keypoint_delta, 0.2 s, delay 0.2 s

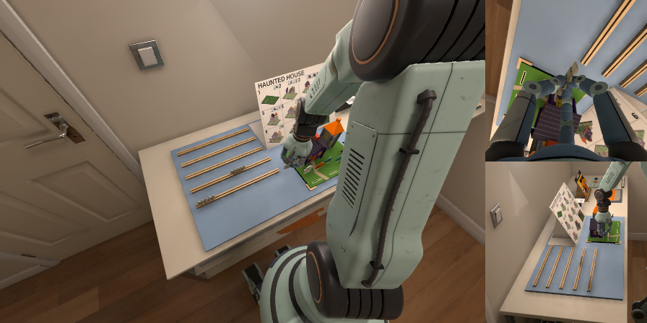R 190 595 411, 0 100 -1, -45 1 89, 1, tips 0 -9 147, 6 5 146, -6 5 146. Base. Camera 709, 0 82 57, 100 0 0

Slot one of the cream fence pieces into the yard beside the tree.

R595497490500500500504500492t500511494i491492494m508491494
